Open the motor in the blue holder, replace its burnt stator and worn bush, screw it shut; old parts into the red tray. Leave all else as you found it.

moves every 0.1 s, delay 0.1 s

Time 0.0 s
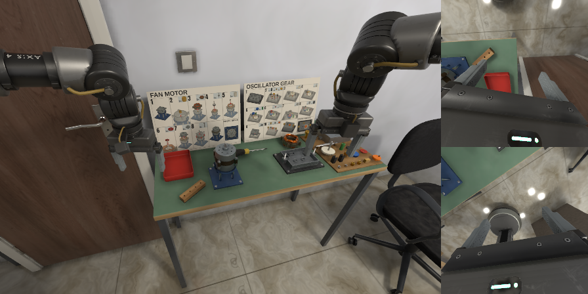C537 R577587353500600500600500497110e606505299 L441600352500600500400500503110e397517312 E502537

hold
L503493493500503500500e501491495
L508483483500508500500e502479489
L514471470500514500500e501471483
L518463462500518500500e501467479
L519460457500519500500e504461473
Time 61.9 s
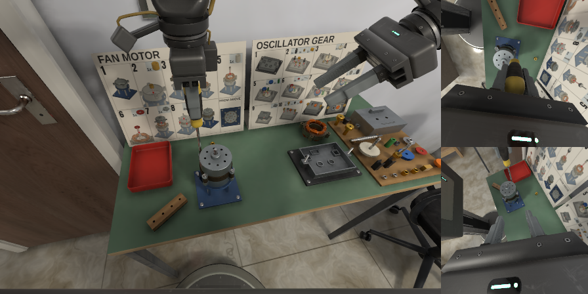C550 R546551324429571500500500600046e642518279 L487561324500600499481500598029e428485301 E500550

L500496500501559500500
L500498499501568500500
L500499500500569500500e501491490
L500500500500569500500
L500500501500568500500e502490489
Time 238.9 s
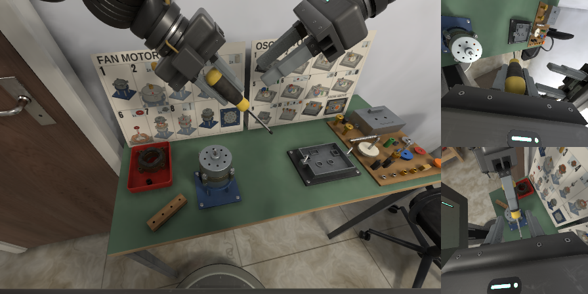C550 R522543325429571500500500600046e627514297 L506552323566575500574436521029e398499304 E500550

R552518500 L498491492471461516500e527472490
R551519500 L497490491472458517500e530472489
R545517500 L496490491474456517500e531474488
R537514500 L496490491476455517500e533476489
R525509500 L496490491479453516500e534477488
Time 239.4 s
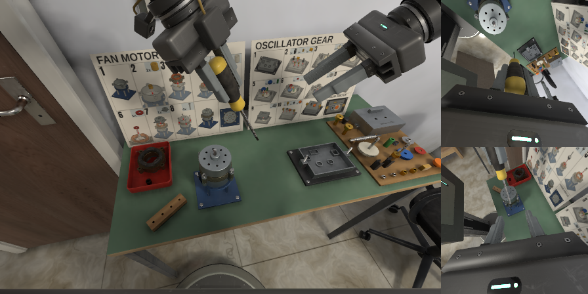C550 R544551325429571500500500600046e640524285 L504547319543590500547477585029e412487300 E500550

L496490492482452516500e535479488
L495490492484451517500e537481487
L495491492487450517500e540482486
L495496493489450517500e541485487
L496502495492449517500e542485484
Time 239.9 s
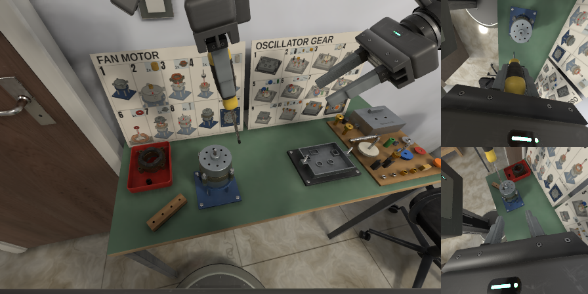C550 R547552325429571500500500600046e642524283 L502543316517599500472504596029e429478294 E500550

L497507498495455515500e537489486
R500500500 L497511500498466511500e527495493
L498514500500480506500
L498515500500491503500
L499512500
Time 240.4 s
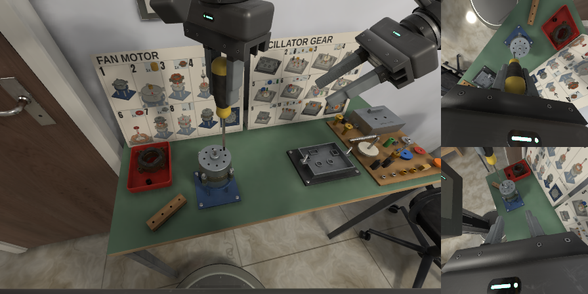C550 R547552325429571500500500600046e642525283 L501549315500600500429500571029e440477292 E500550

L499507500
hold
hold
hold
hold
L502501514
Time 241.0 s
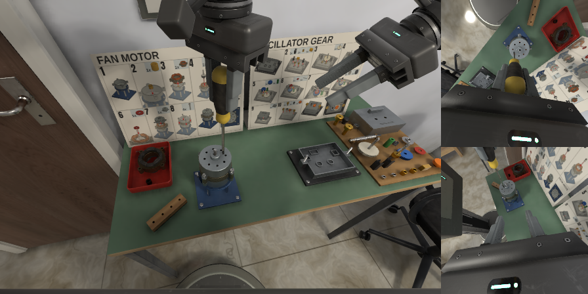C550 R547552325429571500500500600046e642525283 L501551315500600500429500571029e440478293 E500550

L504503528
L505511534
L505518529
R500500500 L503523518
L501521507
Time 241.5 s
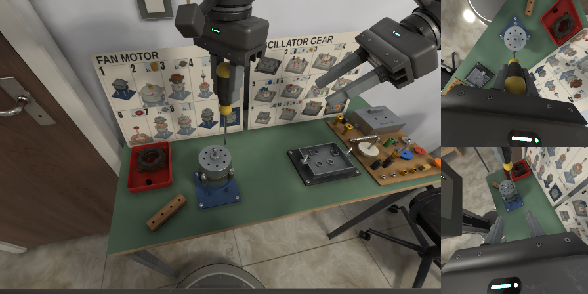C550 R547552325429571500500500600046e642524283 L503556327500600499429500571029e445482297 E500550

L499513500
L499505499
hold
hold
L501501500
L500503500
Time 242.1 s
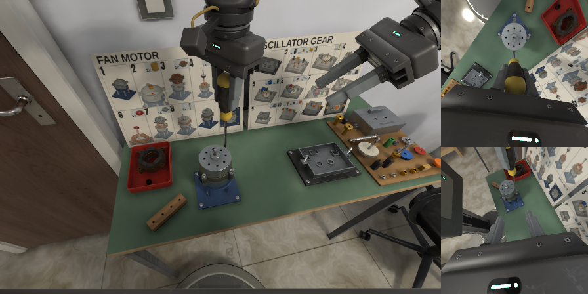C550 R547552325429571500500500600046e642525283 L503560328500600500429500571029e445484300 E500550

L500506499
L500508499
hold
hold
hold
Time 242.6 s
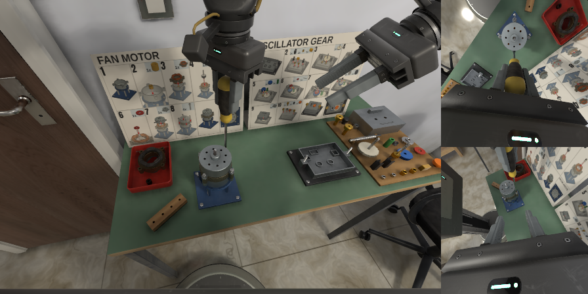C550 R547552325429571500500500600046e642525283 L503562328500600501429499571029e445485301 E500550

hold
L500504501499525500500e501496495
L500504501499550500500e503492491
L500504501500567500500e504490488
L501504501500569500500e505490488
L501504501500570500500e506490487
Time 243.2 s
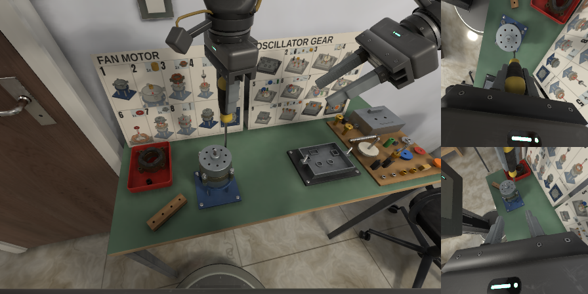C550 R547552325429571500500500600046e642525283 L503561328500600500483500598029e446481297 E500550

L501504501500570500500
L500504501501570500500
L500504501501570500500
L500504501501570500500e507491485
L501504501501570500500e508490484
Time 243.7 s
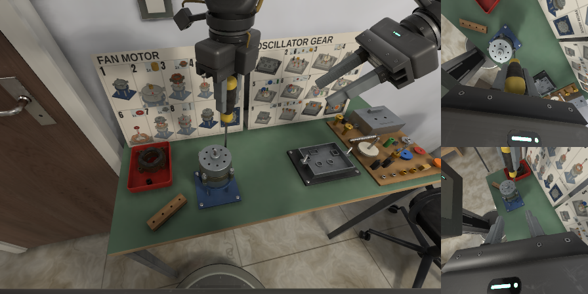C550 R547552325429571500500500600046e642525283 L503562328500600499581501558029e449477291 E500550

L501504500501570500500
L501504500501570500500e504495492
L501504500501570499500e500499498
L500504501500570499500e497501501
L500504501500570499500e497500501
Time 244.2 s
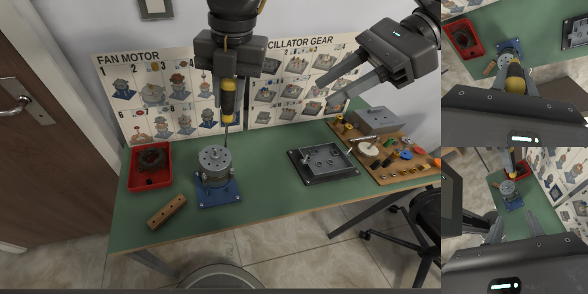C550 R547552325429571500500500600046e642525283 L503562327499600500588501452029e451474286 E500550

L500504500500570499500e496501503
L500504500500570499500e496501503
L500504500500570499500e497501502
L499504501499570499500e497501502
L499504501499569499500e497501503
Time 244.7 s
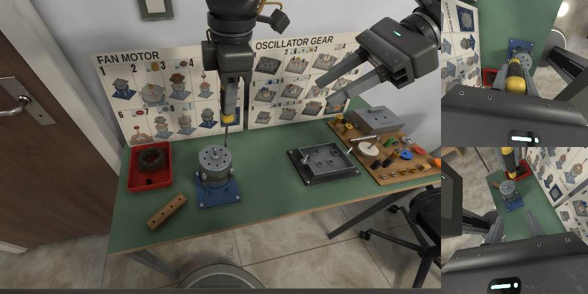C550 R547552325429571500500500600046e642525283 L503562327499600500494500400029e451474286 E500550

L499504501499570499500e497501502
L500504500500566499500e497501503
L500504500500546499500e498502503
hold
hold
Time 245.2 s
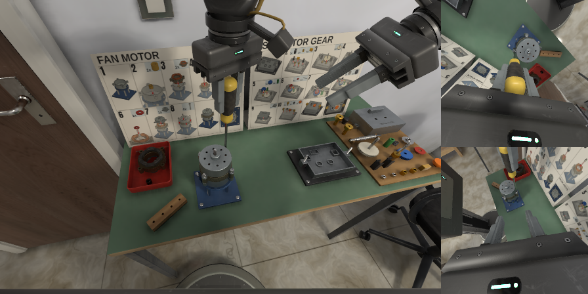C550 R547552325429571500500500600046e642525283 L503562327500600500416500446029e450474286 E500550

hold
L500501500
L500498500500497499500
L500497500500476499500
L501496500500452500500
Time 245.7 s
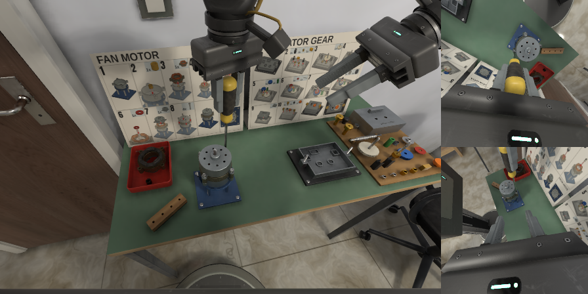C550 R547552325429571500500500600046e642524283 L503561327500600500420500439029e449474286 E500550

L501498500500436500500
L501499500500432500500
L500500501500431500500
L500500500500431500500
L500500500500431500500
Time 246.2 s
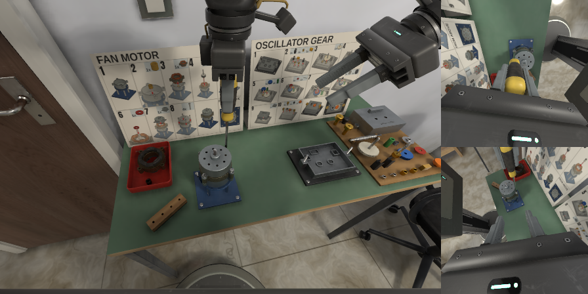C550 R547552325429571500500500600046e642524283 L503561327500600500516500401029e446478293 E500550

L500500500500431500500
L500499500500431500500e498509512
L500500500500431500500
L500500500500431500500
L500500500500431501500e501506506
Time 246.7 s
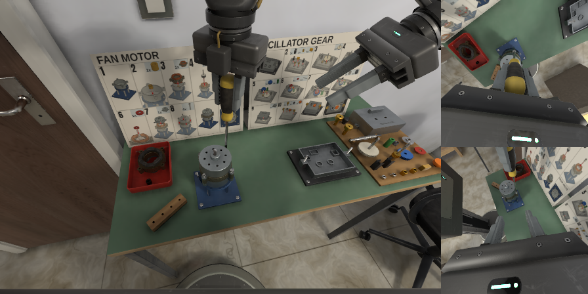C550 R547552325429571500500500600046e642525283 L503561327500600500596500472029e445484299 E500550

L500500501500431501500e503501500
L500500500500431500500e502499498
L500499500500431500500e500499499
L499499500500431500500e499501501
L499500501500430500500e500499500
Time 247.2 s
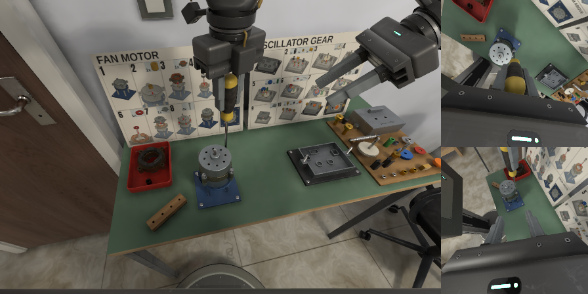C550 R547552325429571500500500600046e642524283 L503560328500600500567500574029e445484300 E500550

L499501500500430500500e499499499
L499500500500431500500e499500499
L499499499500432500500e499500499
L499499499500431500500e499501501
L499499500500435500500e499499500
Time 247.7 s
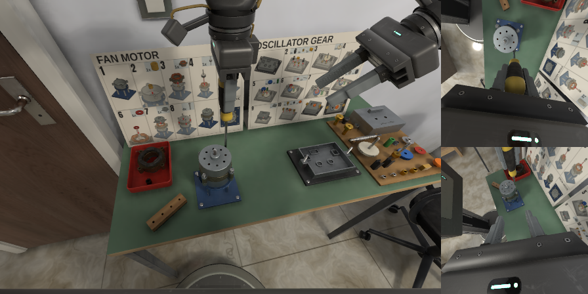C550 R547552325429571500500500600046e642524283 L503560328500600500462500593029e445484299 E500550

L500500500500456500500
L500500500500479500500
hold
hold
hold
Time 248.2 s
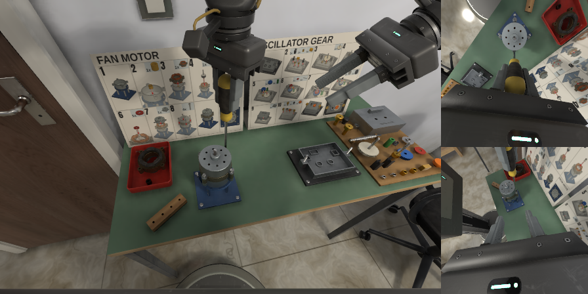C550 R547552325429571500500500600046e642525283 L503561328500600500429500571029e445484300 E500550

hold
L500500499
L500504499
L500507499
hold
L500504500
hold
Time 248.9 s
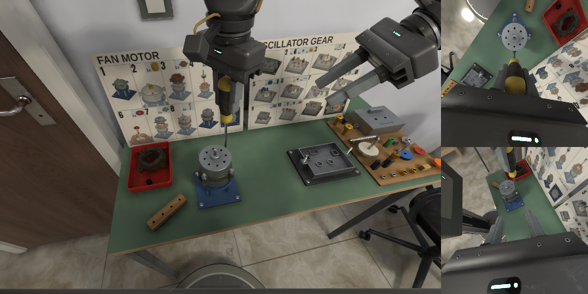C550 R547552325429571500500500600046e642525283 L503562328500600500429500571029e445485301 E500550

hold
L500504500499525500500e500496495
L500504500499550500500e501492491
L500504500500567500500e502490488
L500504500500569500500e504490488
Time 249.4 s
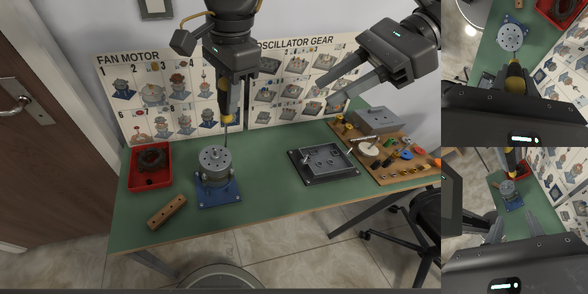C550 R547552325429571500500500600046e642525283 L503562328500600500471500596029e446482298 E500550

L500504501500570500500e505490487
L500504501500570500500e506490487
L500504501500570500500e506491487
L500504501501570500500e507491487
L500504501501571500500e508492486
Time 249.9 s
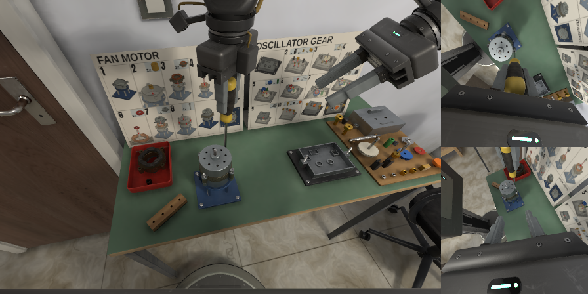C550 R547552325429571500500500600046e642525283 L503562328500600499574500567029e448477291 E500550

L501504501501571500500e508492486
L501504501501571500500e506494489
L501504501501570500500e504496494
L501504501501569499500e500499499
L500504501500570499500e497500502
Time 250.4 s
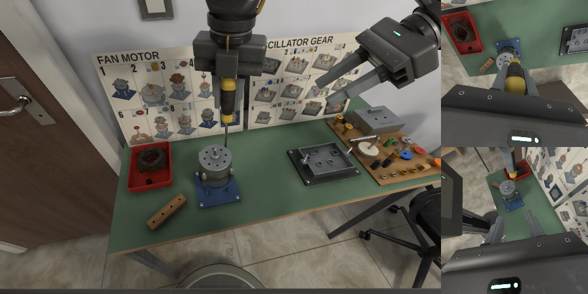C550 R547552325429571500500500600046e642525283 L503562328499600500593501462029e451474286 E500550

L500504501500570499500e497501501
L500504500500570499500e497501502
L500504500500570499500e497501502
L500504500500570499500e497500502
L500504500500570499500e497501502
